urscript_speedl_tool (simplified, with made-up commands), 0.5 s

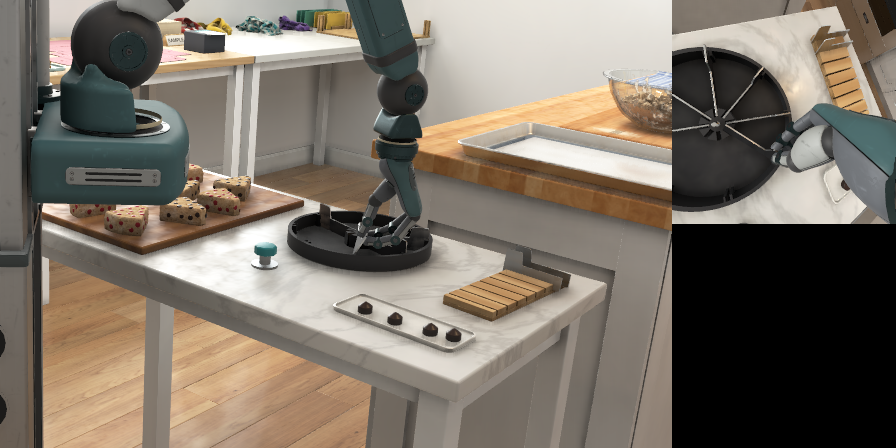R 90 475 1490, -59 80 13, 78 60 -17, 0, tips 14 41 124, 23 52 125, 7 55 125. Base. Camera 534, 2 30 95, 100 -8 0

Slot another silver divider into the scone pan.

speedl(in_tool([-0.004, -0.008, 0.024, 0.00, 0.00, -0.01]), a=5)
rq_move(255)
set_thumb([0.000, 0.000, 0.000])
set_index([0.001, 0.002, 0.002])
set_middle([0.000, 0.000, 0.000])
set_base([0.000, 0.000, 0.000])
